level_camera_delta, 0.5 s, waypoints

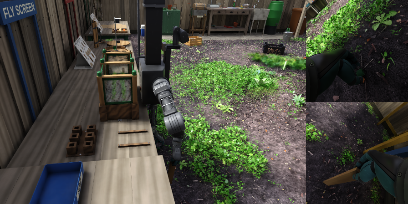R 165 1089 1147, -25 94 24, 8 27 -96, 5, tips 15 37 124, 24 57 125, 6 57 124, -10 43 56. L 80 1436 1731, -15 99 -3, -98 -15 -11, 36, tips 15 -22 124, 24 -74 126, 6 -73 125, -10 -40 66. Base. Camera 1481, 1 47 88, 100 -2 0

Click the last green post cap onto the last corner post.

R500500500499500500495t510545472i495474486m499479488r500499500 L501504502501499500502t500502501i500500499m500500501r500500501 B500500500
